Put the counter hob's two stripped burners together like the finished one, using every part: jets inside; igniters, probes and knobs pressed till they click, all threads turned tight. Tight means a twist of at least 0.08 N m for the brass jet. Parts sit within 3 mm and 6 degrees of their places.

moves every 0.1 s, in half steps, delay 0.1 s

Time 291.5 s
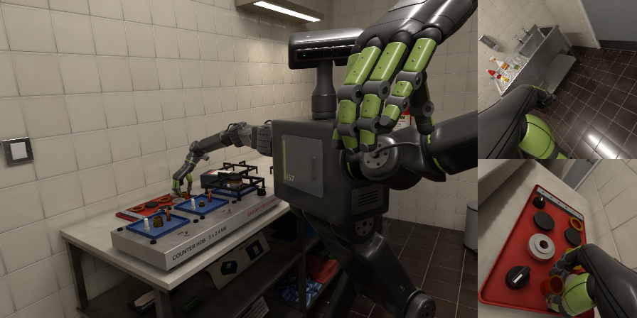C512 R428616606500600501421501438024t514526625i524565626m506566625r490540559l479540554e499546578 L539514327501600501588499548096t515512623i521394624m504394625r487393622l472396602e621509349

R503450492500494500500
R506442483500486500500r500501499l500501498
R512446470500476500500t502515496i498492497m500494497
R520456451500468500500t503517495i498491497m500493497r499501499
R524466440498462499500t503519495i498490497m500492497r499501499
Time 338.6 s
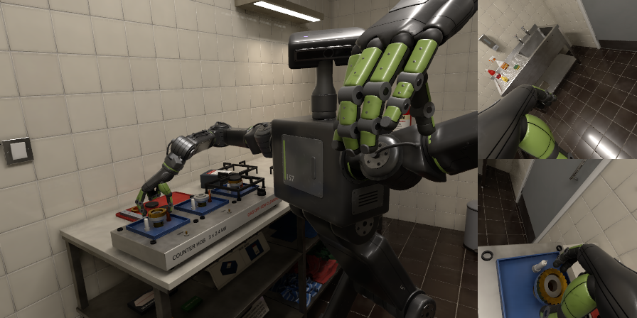C512 R427592492500600500401500487066t515505624i524587625m506587625r490540560l479539554e479545568 L539514327501600501588499548096t515512623i521394624m504394625r487393622l472396602e620509349

Ri499500500r500500503l500500502
Rr500500502l501500502
Rr500500502
Rr500500502
R499488502r500500502l500500502
R498470503r500500502
R488458516
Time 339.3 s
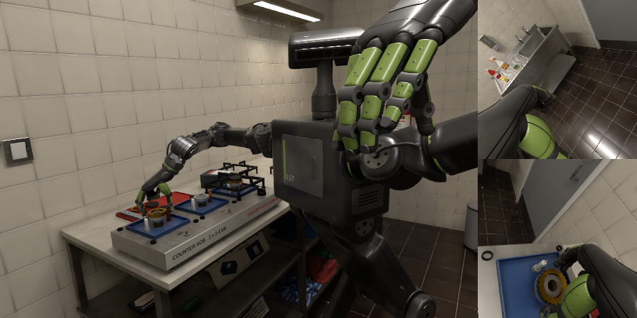C512 R427591492500600500401500487066t515506624i523587625m506587625r490540565l479539558e479544568 L539514327501600501588499548096t515512623i521394624m504394625r487393622l472396602e620509349

R472460537l500500501
R455472559
R445490574
R448508585502500501500
R458522592
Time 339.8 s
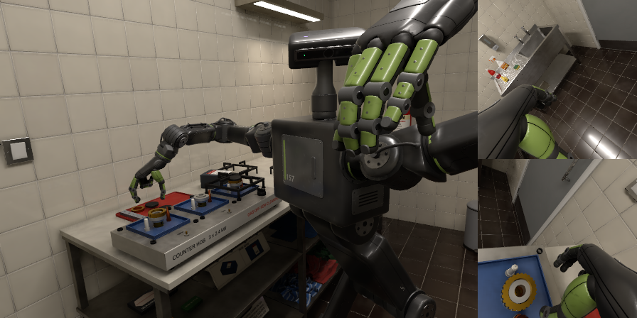C512 R417584506500600500401500487066t515506624i523587625m506587625r490540566l478539559e486540573 L539514327501600501588499548096t515512623i521394624m504394625r487393622l472396602e620509349

R466528594e543486523
R464530593e534494517
R459530590
R454532590500500500500
R453532589
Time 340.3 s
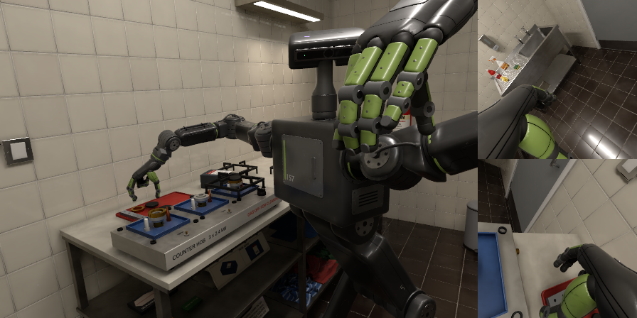C512 R408591528500600500401500486066t515506624i523587625m506587625r490540566l478539559e493538576 L539514327501600501588499548096t515512623i521394624m504394625r487393622l472396602e620509349

R451530587
R450530585
R451532587
R452530586
R453530589
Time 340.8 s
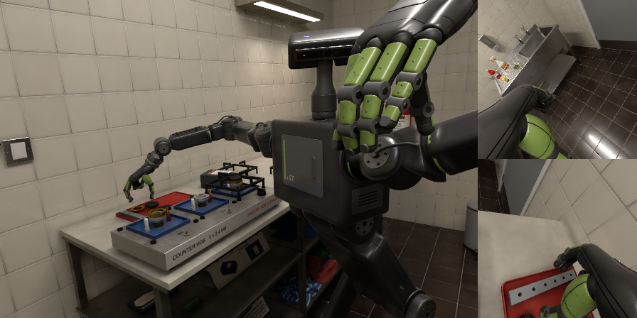C512 R393601554500600499401500486066t515506624i523587625m506587625r490540566l478539559e489540574 L539514327501600501588499548096t515512623i521394624m504394625r487393622l472396602e620509349

R457528582
R462524571
R471516553
R480510539
R489506521
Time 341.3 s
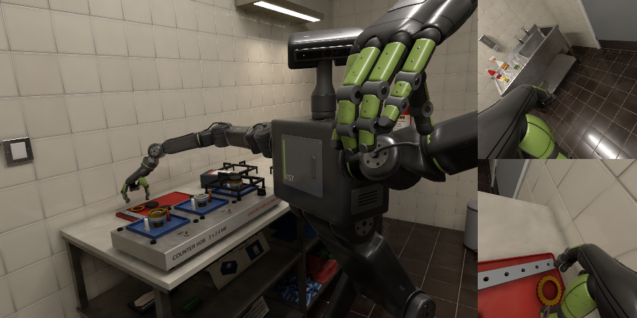C512 R383607572500600499401500486066t515506624i523587625m506587625r490540566l478539559e479546568 L539514327501600501588499548096t515512623i521394624m504394625r487393622l472396602e620509349

R496502507
R501498503
hold
hold
hold
